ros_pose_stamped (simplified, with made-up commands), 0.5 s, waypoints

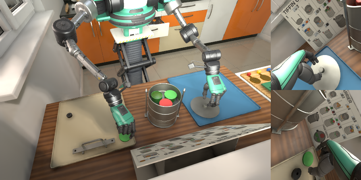R 659 -283 48, 16 -25 -95, 89 46 2, 43, tips 15 7 124, 15 87 125, 6 44 74, -10 40 66, -21 39 60. L 661 158 60, 1 0 -100, -98 18 -1, 35, tips 15 -22 124, 23 -72 125, 7 -72 126, -10 -40 66, -21 -39 59. Base. Camera 987 -325 624, -68 22 -70, 35 94 -5
right_pose: {position: {x: 0.6590, y: -0.2830, z: 0.0483}, orientation: {x: 0.515, y: 0.844, z: -0.068, w: 0.134}}
right_gripper: {position: 0.0426}
right_thumb: {thumb_x: 0.0151, thumb_y: 0.0075, thumb_z: 0.1241}
right_index: {index_x: 0.0147, index_y: 0.0866, index_z: 0.1253}
right_middle: {middle_x: 0.0063, middle_y: 0.0436, middle_z: 0.0739}
right_ring: {ring_x: -0.0097, ring_y: 0.0401, ring_z: 0.0657}
right_little: {little_x: -0.0209, little_y: 0.0390, little_z: 0.0596}
left_pose: {position: {x: 0.6606, y: 0.1583, z: 0.0602}, orientation: {x: -0.641, y: 0.767, z: -0.005, w: 0.002}}
left_gripper: {position: 0.0353}
left_thumb: {thumb_x: 0.0151, thumb_y: -0.0218, thumb_z: 0.1242}
left_index: {index_x: 0.0234, index_y: -0.0720, index_z: 0.1255}
left_middle: {middle_x: 0.0066, middle_y: -0.0722, middle_z: 0.1255}
left_ring: {ring_x: -0.0096, ring_y: -0.0401, ring_z: 0.0658}
left_little: {little_x: -0.0213, little_y: -0.0389, little_z: 0.0591}
base: {forward: 0.0000, left: 0.0000, turn_left: 0.000}

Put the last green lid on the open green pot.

right_pose: {position: {x: 0.6600, y: -0.2832, z: 0.0166}, orientation: {x: 0.515, y: 0.844, z: -0.068, w: 0.134}}
right_gripper: {position: 0.0445}
right_thumb: {thumb_x: 0.0153, thumb_y: 0.0060, thumb_z: 0.1240}
right_index: {index_x: 0.0148, index_y: 0.0876, index_z: 0.1252}
right_middle: {middle_x: 0.0062, middle_y: 0.0437, middle_z: 0.0737}
right_little: {little_x: -0.0207, little_y: 0.0391, little_z: 0.0597}
left_gripper: {position: 0.0355}
left_thumb: {thumb_x: 0.0152, thumb_y: -0.0216, thumb_z: 0.1242}
left_index: {index_x: 0.0234, index_y: -0.0720, index_z: 0.1254}
left_ring: {ring_x: -0.0097, ring_y: -0.0401, ring_z: 0.0659}
left_little: {little_x: -0.0211, little_y: -0.0389, little_z: 0.0591}
base: {forward: -0.0002, left: 0.0001, turn_left: 0.000}
